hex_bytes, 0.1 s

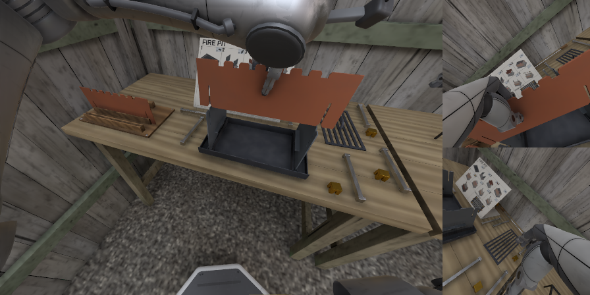R 514 160 304, 0 100 0, -7 0 100, 104, tips 9 -10 133, 25 112 135, 7 113 135, -11 113 131. L 100 165 349, -6 99 12, -15 11 -98, 0, tips 17 -43 134, 27 -54 136, 7 -59 136, -11 -75 133. Base. Camera 425, 0 72 69, 100 0 0

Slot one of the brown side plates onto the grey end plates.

80080080080080080000080080080080080080080080080080080080080A80483481B8117DFFFF800800800800800800800800800800800800800800800
